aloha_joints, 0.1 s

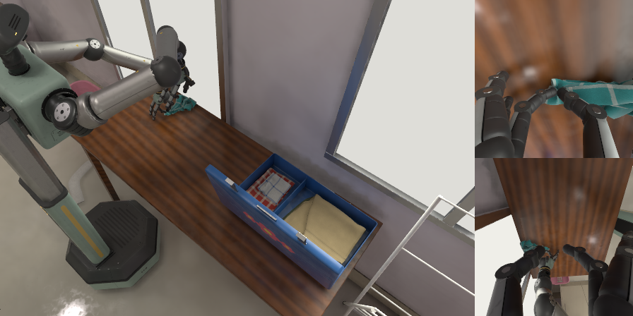R joints 121 38 -120 102 -72 23 -28, 542 -220 358, -1 6 -100, -100 1 1, 28, tips 0 -24 145, 23 102 129, 0 22 146, -23 102 129. L joints 75 -5 -126 40 -55 14 -55, 610 40 21, 1 0 -100, 94 -34 1, 0, tips 0 15 144, 23 -78 145, 0 -2 146, -23 -77 145. Torso joints 853. Base. Camera -193 -1177 1452, 45 39 -80, 65 -76 0
[1.302, -0.094, -2.197, 0.693, -0.955, 0.245, -0.963, 0.00, 0.000, 0.015, 0.144, 0.023, -0.078, 0.145, 0.000, -0.002, 0.146, -0.023, -0.077, 0.145, 2.105, 0.667, -2.101, 1.774, -1.252, 0.401, -0.497, 0.22, 0.000, -0.024, 0.145, 0.023, 0.102, 0.129, 0.000, 0.022, 0.146, -0.023, 0.102, 0.129, 0.853, 0.000, 0.000, 0.000]

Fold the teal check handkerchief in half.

[1.332, -0.067, -2.175, 0.754, -0.973, 0.226, -0.949, 0.00, 0.000, 0.003, 0.139, 0.023, -0.078, 0.145, 0.000, 0.015, 0.136, -0.023, -0.078, 0.145, 2.106, 0.669, -2.100, 1.776, -1.252, 0.401, -0.496, 0.23, 0.000, -0.024, 0.145, 0.023, 0.103, 0.129, 0.000, 0.023, 0.146, -0.023, 0.103, 0.129, 0.853, 0.000, 0.000, 0.000]
